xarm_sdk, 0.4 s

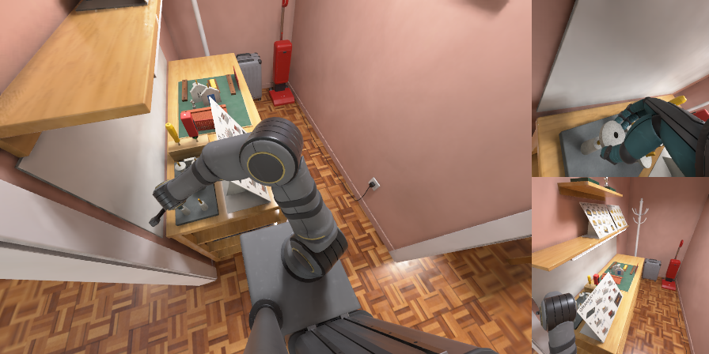R 344 387 123, -1 0 -100, 86 52 0, 39, tips 13 12 105, 19 64 106, 3 64 105. Base. Head -15 58. Camera 6 142 715, 51 -14 -85, -26 -97 0
arm.set_servo_cartesian([344.2, 387.2, 122.8, -179.8, -0.2, 121.2])
arm.set_gripper_position(412)
arm.move_thumb(12.8, 12.0, 104.9)
arm.move_index(18.7, 63.6, 105.6)
arm.move_middle(3.4, 63.8, 105.4)
base.move(0.0, 0.0, 0.0)
head.move(-15.0, 57.9)

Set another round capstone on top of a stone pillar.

arm.set_servo_cartesian([344.9, 386.3, 116.3, -179.7, -0.3, 121.2])
arm.set_gripper_position(253)
arm.move_thumb(13.9, 25.7, 102.9)
arm.move_index(18.4, 55.6, 104.5)
arm.move_middle(4.3, 58.4, 104.0)
base.move(0.0, 0.1, 0.0)
